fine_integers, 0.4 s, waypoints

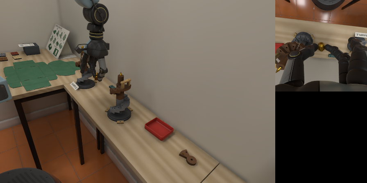R 512 -203 189, -2 0 -100, 24 97 -1, 20, tips 0 -22 176, 30 95 176, 0 21 178, -30 94 176. Camera -22 -760 550, 74 44 -50, 55 -83 9
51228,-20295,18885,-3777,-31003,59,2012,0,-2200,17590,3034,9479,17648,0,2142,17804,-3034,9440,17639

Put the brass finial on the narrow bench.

50900,-17981,7650,-11184,-29135,-163,581,0,-1258,17247,3034,9443,17664,0,548,17207,-3034,9491,17636
